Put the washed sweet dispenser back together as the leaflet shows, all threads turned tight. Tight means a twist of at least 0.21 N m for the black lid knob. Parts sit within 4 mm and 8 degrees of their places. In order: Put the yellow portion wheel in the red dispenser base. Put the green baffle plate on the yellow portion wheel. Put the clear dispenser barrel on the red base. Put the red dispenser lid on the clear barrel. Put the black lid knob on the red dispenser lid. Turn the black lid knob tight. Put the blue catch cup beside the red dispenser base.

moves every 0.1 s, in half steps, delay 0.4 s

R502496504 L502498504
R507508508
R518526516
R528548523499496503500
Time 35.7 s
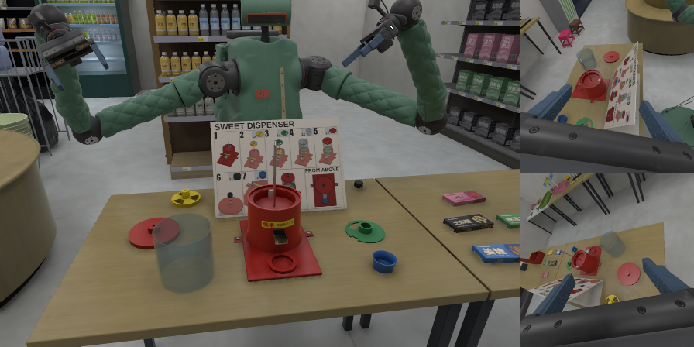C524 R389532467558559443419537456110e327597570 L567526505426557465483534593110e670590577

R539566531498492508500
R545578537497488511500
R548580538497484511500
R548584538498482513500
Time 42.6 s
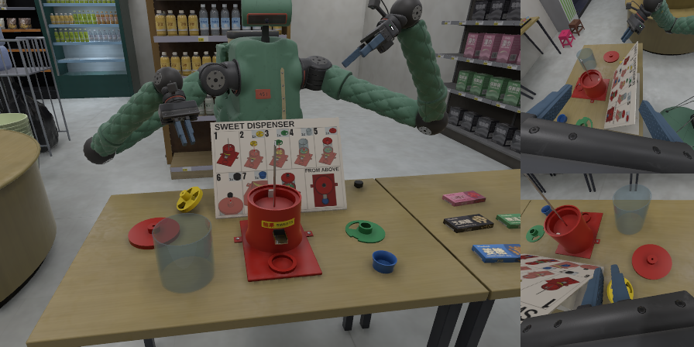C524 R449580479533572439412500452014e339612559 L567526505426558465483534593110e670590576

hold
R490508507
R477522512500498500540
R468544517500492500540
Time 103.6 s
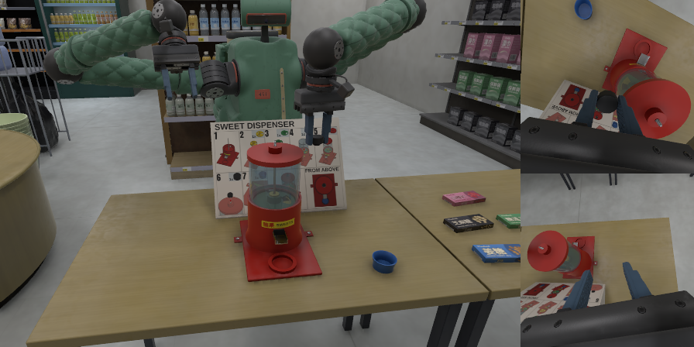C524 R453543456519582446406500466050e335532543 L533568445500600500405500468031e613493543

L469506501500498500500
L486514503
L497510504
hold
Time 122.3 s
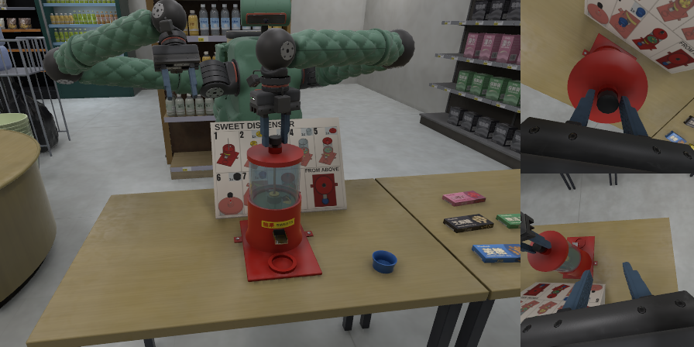C524 R453543456519582446406500466050e336532543 L510569444500600500579500561041e605519529

L502498504500392500500e482484501
L501496502498390501500
L501496502498392501500
L502496504500390500500
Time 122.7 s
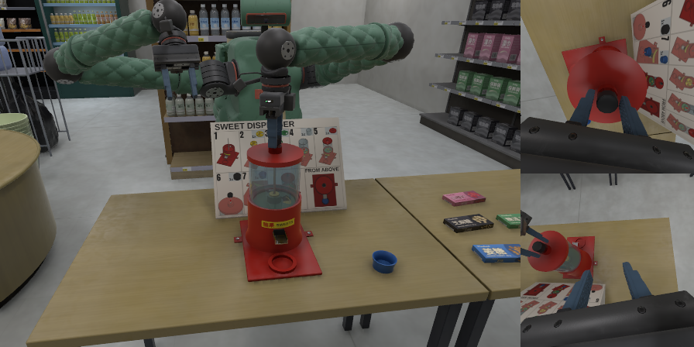C524 R453543456519582446406500466050e336532543 L510569444501600501518499598041e604515530

L502496504500390500500
L502496504500392500500e476478502
L502496504500392500500
L502496504500390500500
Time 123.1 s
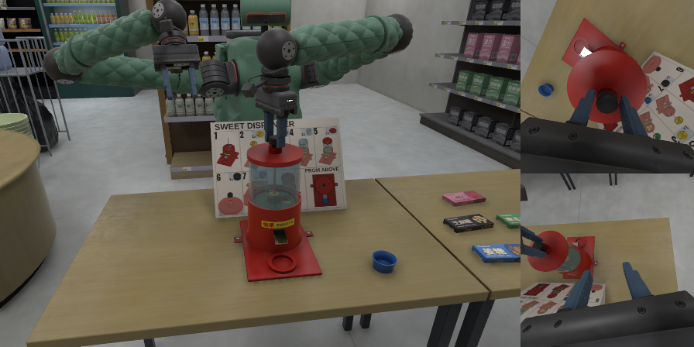C524 R453543456519582446406500466050e336532543 L510569444500600501431499572041e602508532

L501498502500392500500
L501496502500390500500e467476502
L499496503500388500500
L500494504499390498500
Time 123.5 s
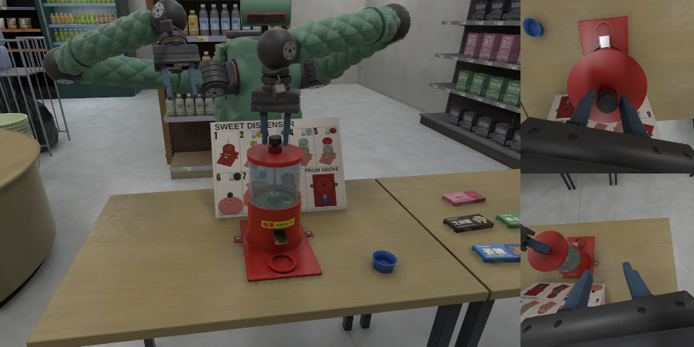C524 R453543456519582446406500466050e336532543 L510569444499600501400499498041e600501534

L502496504500390500500
L502496504498392501500
L504498503500392500500
L502496504500396500500e454476504
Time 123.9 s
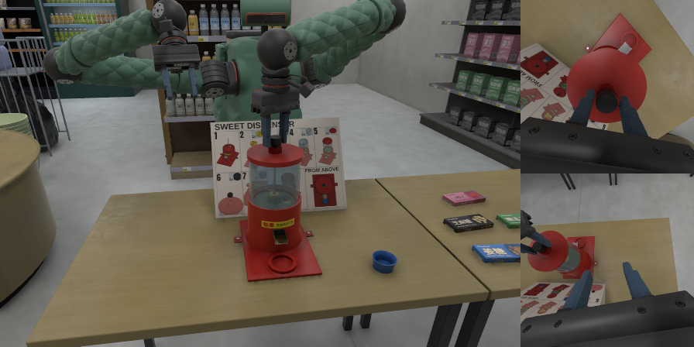C524 R453543456519582446406500466050e336532543 L509569444499600500428500431041e597494536

L501496502500416500484
L502496504500486500500
L502498504500558500500
L504498503500596500500
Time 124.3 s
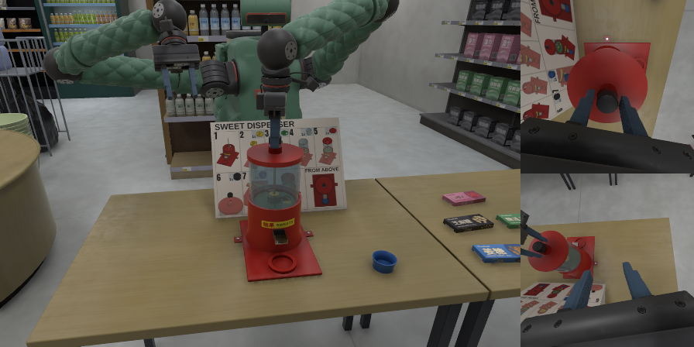C524 R453543456519582446406500466050e336532543 L510569444500600500501500400041e592486539

L504498503500608500500
L504498503500612500500
L503498501500614500490e511554474
L503498501500612500500
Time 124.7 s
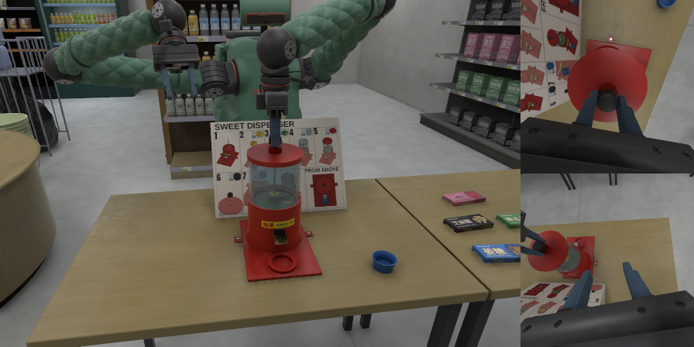C524 R453543456519582446406500466050e336532543 L509569444500600500486500401031e592486539

L503498501500612500500
L503498501500612500500
L503498501500610500500
L501498502500614500500e500546479
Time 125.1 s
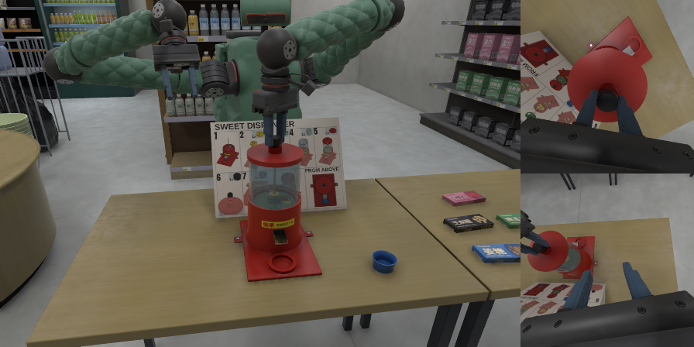C524 R453543456519582446406500466050e336532543 L510569444500600500418500443031e597495536

L500498500501612502500
L500498500501612502500
L500498500499610503500
L500498500499612503500e496540484
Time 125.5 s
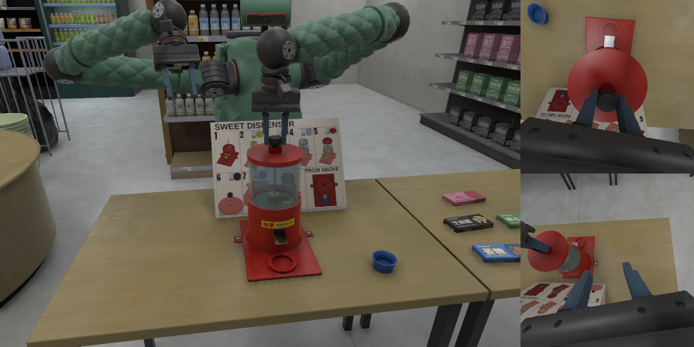C524 R453543456519582446406500466050e336532543 L510569445500600500403500523031e601503533

L501498502501612502500
L499498503501612502500
L499498503501612502500
L499498503501612502500
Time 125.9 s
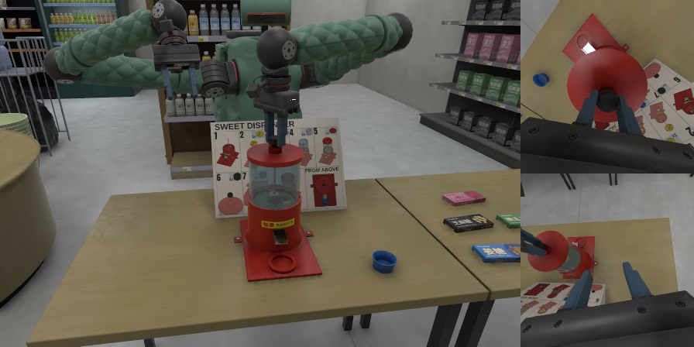C524 R453543456519582446406500466050e336532543 L510569444501600500443500582031e602508532

L499498503501610502500e490534485
L499498503500614500500
L499498503500612500500
L500498504500610500500
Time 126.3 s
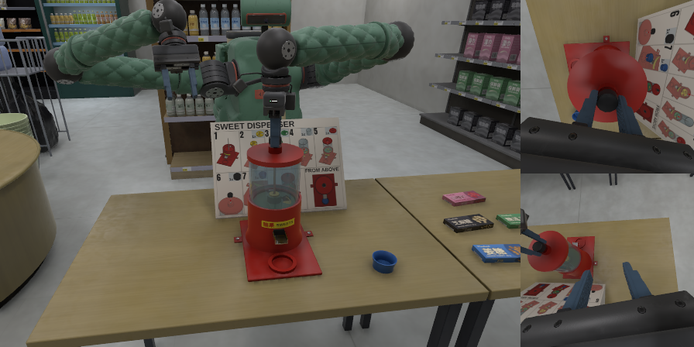C524 R453543456519582446406500466050e336532543 L510569444501600500522500598031e604514530

L500498504500614500500
L500498504500614500500
L500498504500612500500e487528489
L500498504500604500500
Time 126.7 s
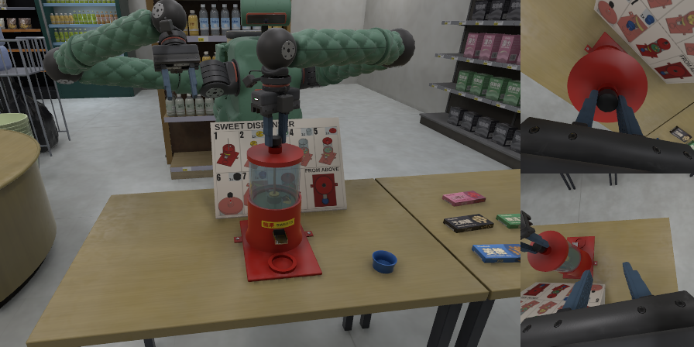C524 R453543456519582446406500466050e335532543 L510569444500600499592500540031e605520528

L500498504500592500500
L502498504500556500500
L502496504500522500500
hold
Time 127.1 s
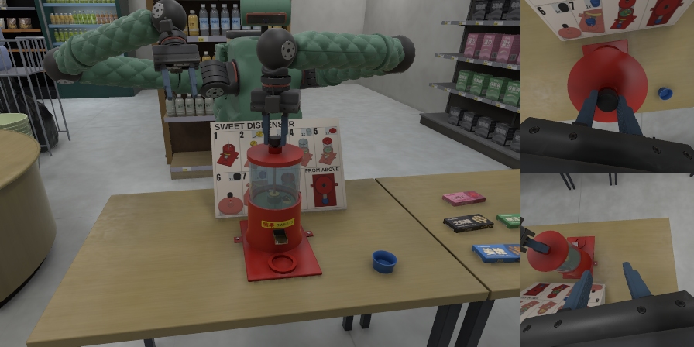C524 R453543456519582446406500466050e335532543 L510569444500600499592500460031e606524528

hold
L502496504500462500510
L502496504500420500500
L502496504500402500500e483488498
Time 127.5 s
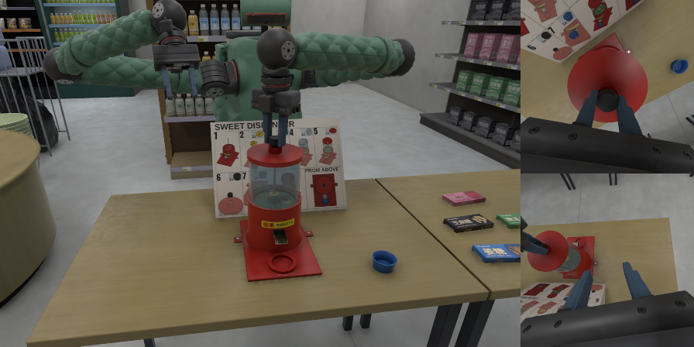C524 R453543456519582446406500466050e336532543 L510569444500600499579500439031e606526527

L502498504500396500500
L502496504500390500500
L502496504500390500500
L502496504500388500500e480486497
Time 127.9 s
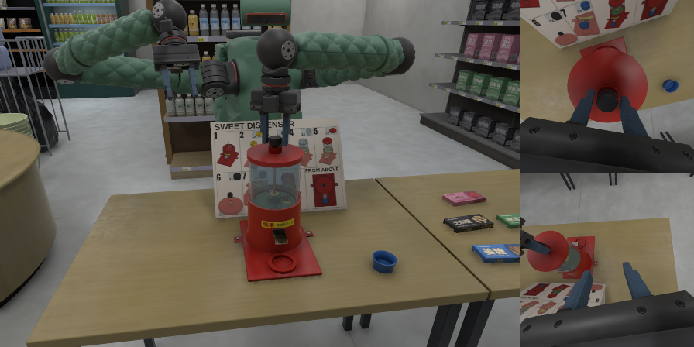C524 R453543456519582446406500466050e336532543 L510569444500600500596500473041e606525527

L502498504500390500500
L499496503500390500500
L499496503500390500500
L502496504498388501500e483486498
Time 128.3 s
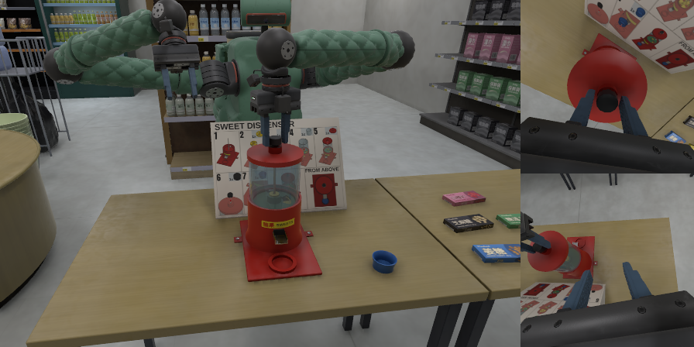C524 R453543456519582446406500466050e336532543 L510569444501600500579499561041e605519529

L504496503498390501500
L502496504500390500500
L502498504500388500500e477482499
L501496502500388500500
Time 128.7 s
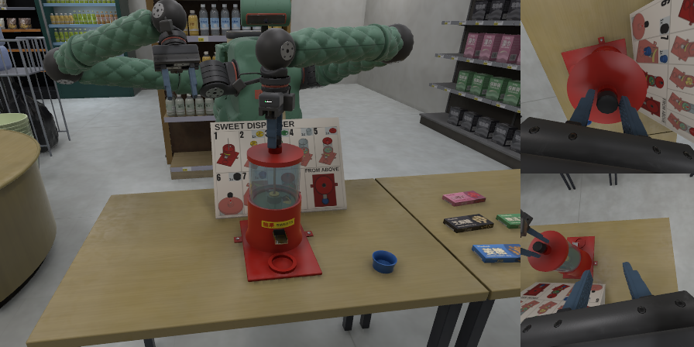C524 R453543456519582446406500466050e336532543 L509569444501600501518499598041e604516529

L501494502500392500500
L502496504500390500500
L502496504498392501500e476478502
L502496504499390498500
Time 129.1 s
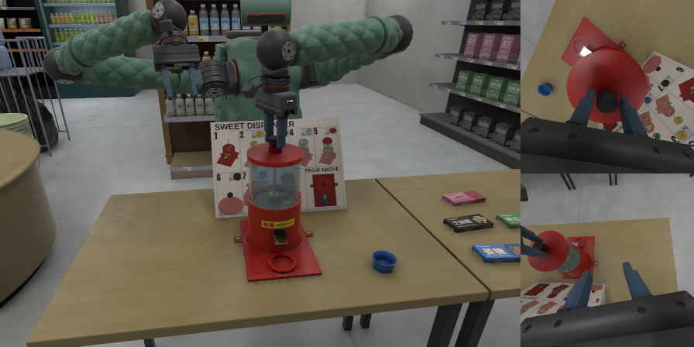C524 R453543456519582446406500466050e336532543 L510569444500600501431499573041e602508532

L502494504500388500500
L499496503500388500500
L501498502500390500500
L502498504500392500500e465474503
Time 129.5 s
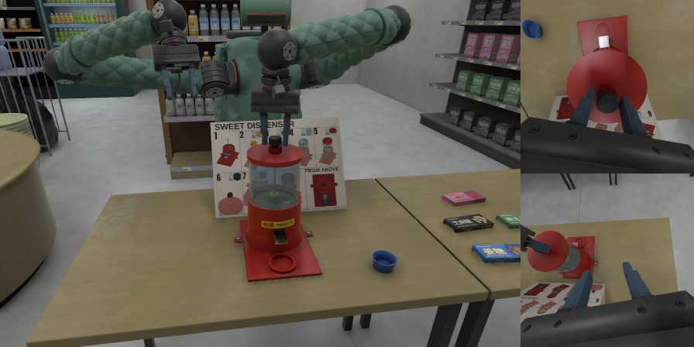C524 R453543456519582446406500466050e336532543 L510569444500600500400500509041e601503533

L502496504500388500500
L502494504499390498500
L502496504499392498500
L501496502498396501500
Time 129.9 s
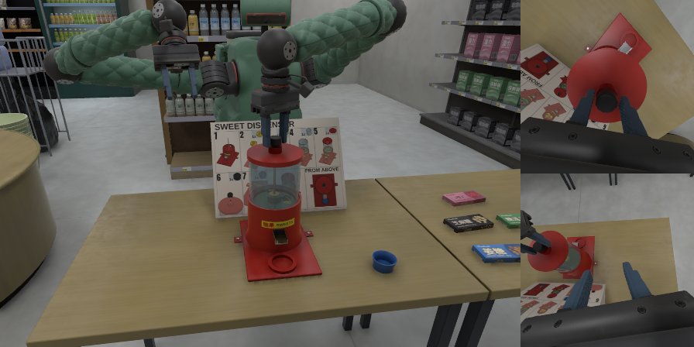C524 R453543456519582446406500466050e336532543 L510569444499600500427500432041e597496536

L501496502500414500471
L502498504500474500500
L502496504500536500500
L502498504500578500500
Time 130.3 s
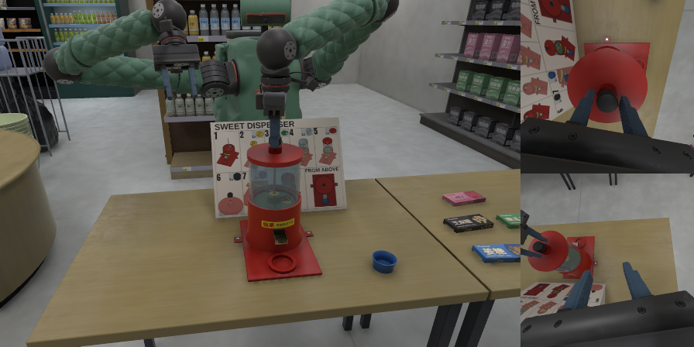C524 R453543456519582446406500466050e336532543 L510569444500600500501500400041e591487539

L502498504500600500500
L502498504500610500500
L502496504500612500500e511552474
L501496502501610502500
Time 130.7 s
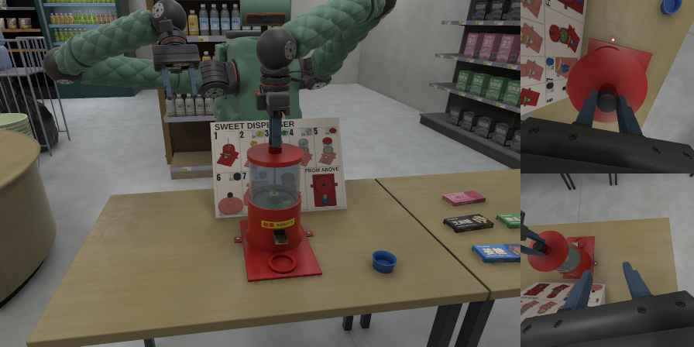C524 R453543456519582446406500466050e336532543 L510569444500600500506500400031e590485540

L501496502501612502500
L501496502500610500500
L501496502500608500500e500546479
L501496502501608502500
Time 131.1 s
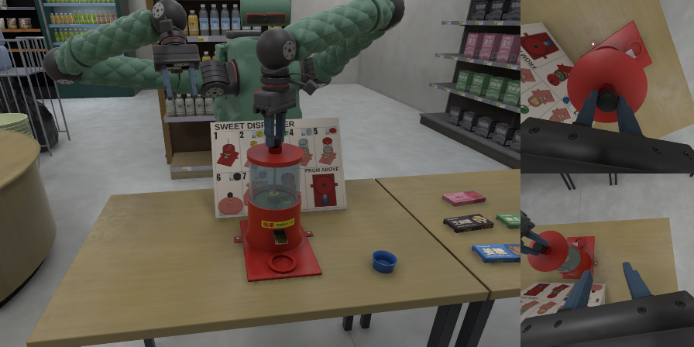C524 R453543456519582446406500466050e336532543 L510569444500600500424500435031e597495536

L501496502499610503500
L501496502498610501500
L501496502501608502500e495540482
L501496502501610502500
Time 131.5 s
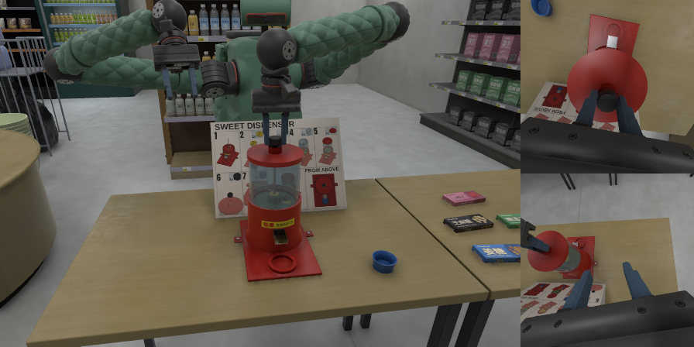C524 R453543456519582446406500466050e336532543 L510569444500600501400500502031e600501534

L499496503501610502500
L499496503501610502500
L499496503501610502500
L499496503501612502500e491534487
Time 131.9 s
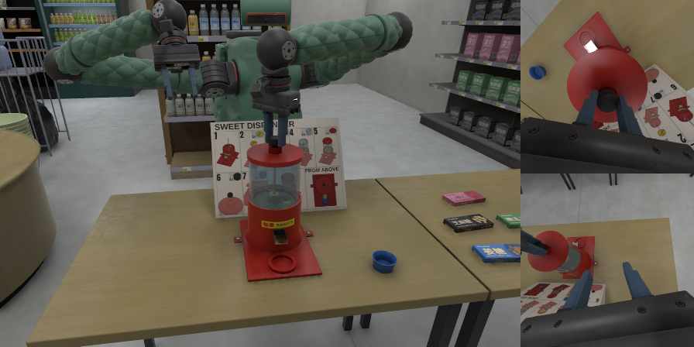C524 R453543456519582446406500466050e336532543 L510569444501600501434500575031e602508532

L499496503501608502500
L499496503500592500500
L499496503500574500500
L499496503500562500500
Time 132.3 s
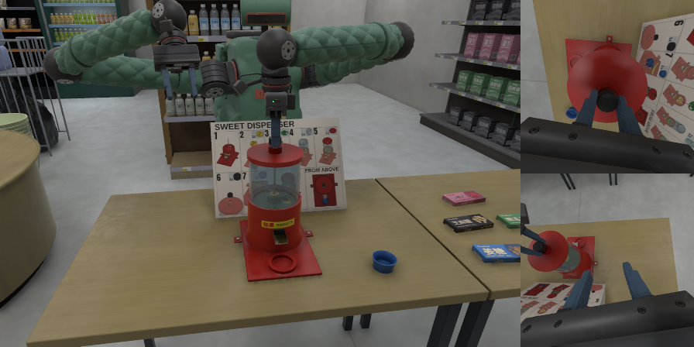C524 R453543456519582446406500466050e336532543 L510569444501600500512500599031e604514530

L500496504500558500500
L500496504500554500500
L500496504500548500500
L500496504500540500500
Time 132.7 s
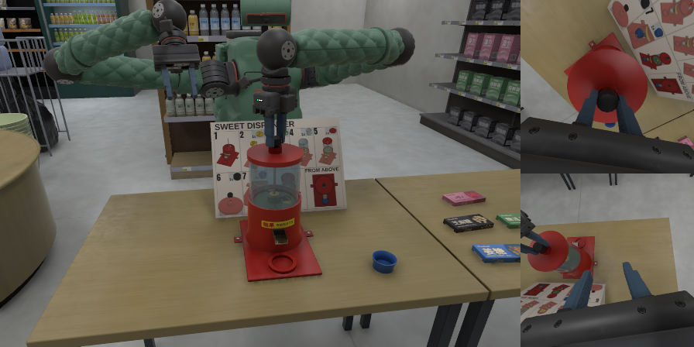C524 R453543456519582446406500466050e336532543 L510569444501600500573500568031e605519529

L500496504500532500500
L500496504500518500500
hold
L500496504502502499500
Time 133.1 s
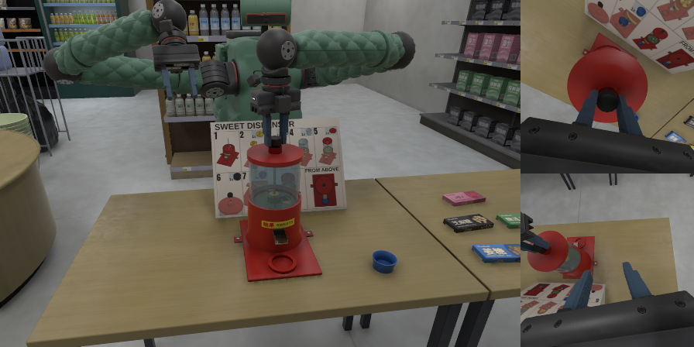C524 R453543456519582446406500466050e336532543 L510569444500600499593500537031e605521528

hold
hold
L500496504500514500500
L500496504500526500500
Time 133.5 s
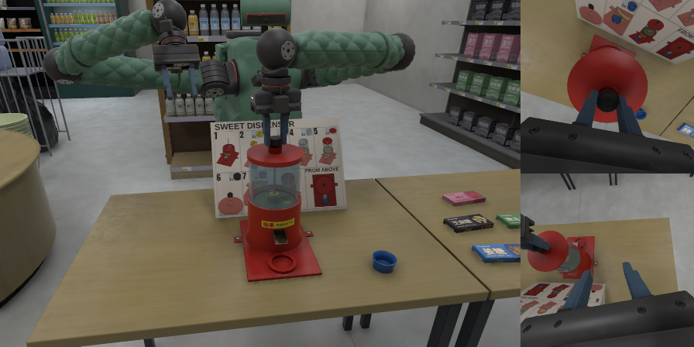C524 R453543456519582446406500466050e336532543 L510569444500600499595500530031e605522528

L500496504500532500500
L502496504500530500500e485508492
L502496504500520500500
hold
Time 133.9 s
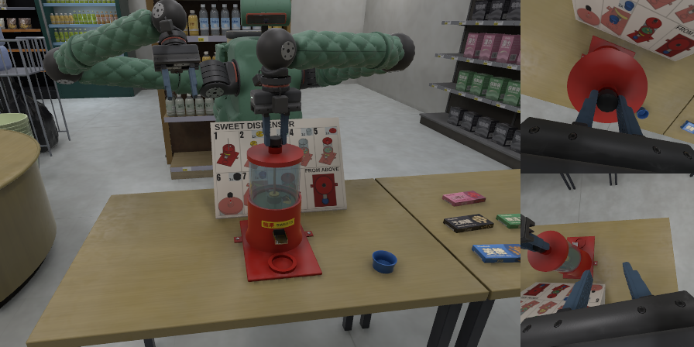C524 R453543456519582446406500466050e336532543 L510569444500600500597500523031e605522528

hold
L500496504500518500500
L500496504500530500500
L502496504500522500500
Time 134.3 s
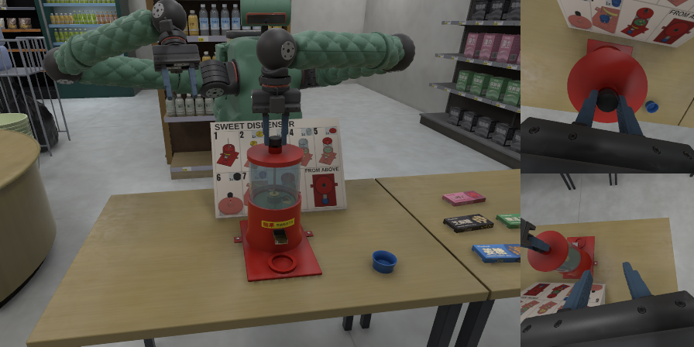C524 R453543456519582446406500466050e336532543 L510569444500600500600500507031e605522528

hold
L501496502
hold
L501496502500504500500
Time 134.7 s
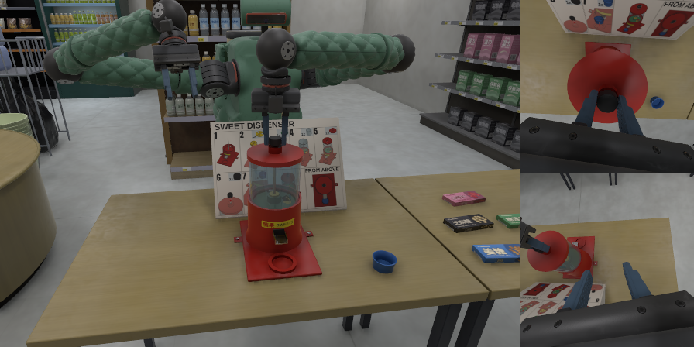C524 R453543456519582446406500466050e336532543 L510569444500600500600500494031e606523528

L501496502500518500500
L501496502500530500500
L501496502500524500500
hold
hold
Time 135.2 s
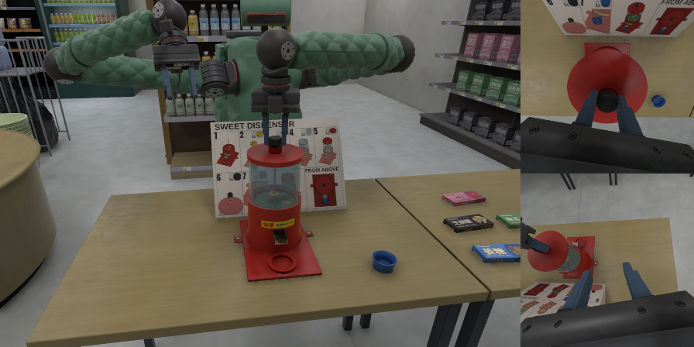C524 R453543456519582446406500466050e336532543 L510569444500600500600500491031e605523528

hold
hold
L501496506
hold
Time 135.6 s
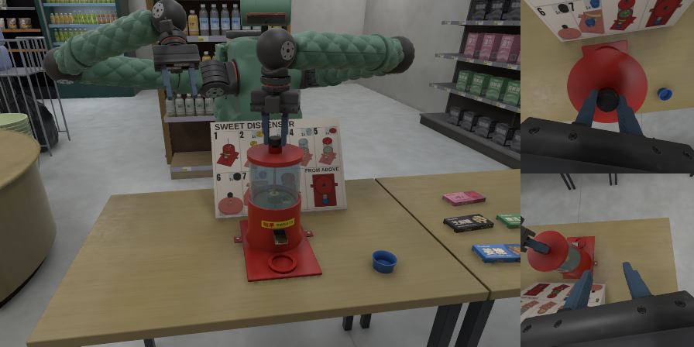C524 R453543456519582446406500466050e336532543 L510569444500600500598500478031e605524527

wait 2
L501496506500514500500
L501496506500526500500
L502496504500532500500
L502496504500532500500
L501496502500532500500
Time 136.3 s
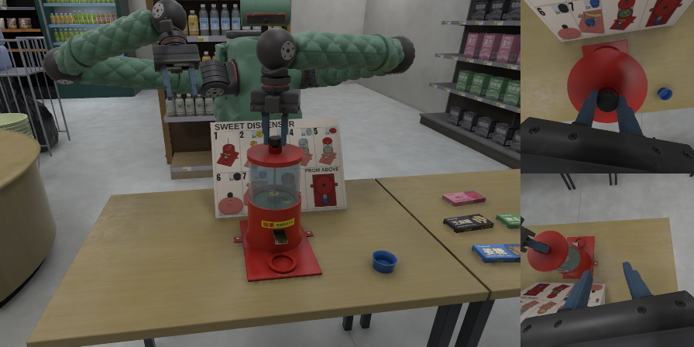C524 R453543456519582446406500466050e336532543 L510569444500600500597500477031e605524528

L501496502500532500500
L502496504500520500500
hold
hold
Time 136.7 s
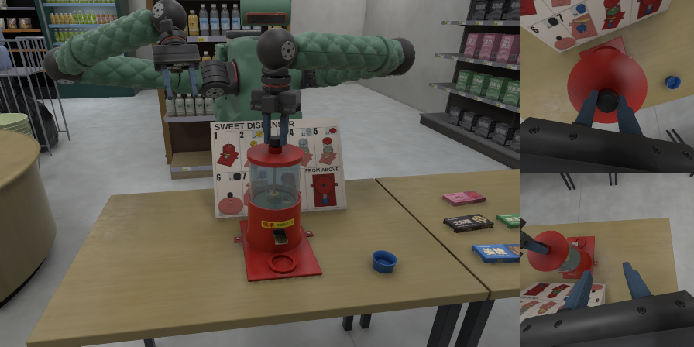C524 R453543456519582446406500466050e336532543 L510569444500600500590500456031e606525527

L502496504500476500510
L502496504500446500500
L502496504500418500500e486490499
L502496504499398498500
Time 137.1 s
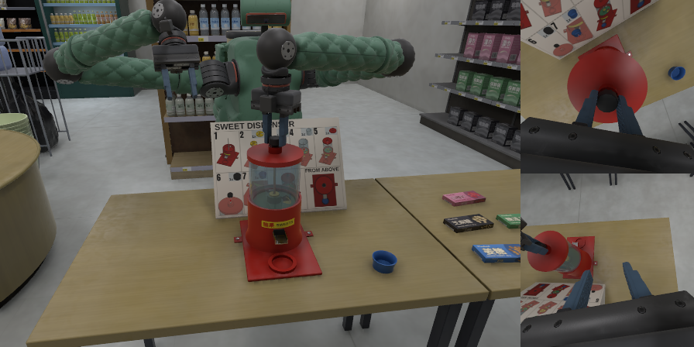C524 R453543456519582446406500466050e336532543 L510569444500600500584500446031e606526527

L502496504499392498500
L502496504500394500500
L502496504500408500500
L502496504500434500500
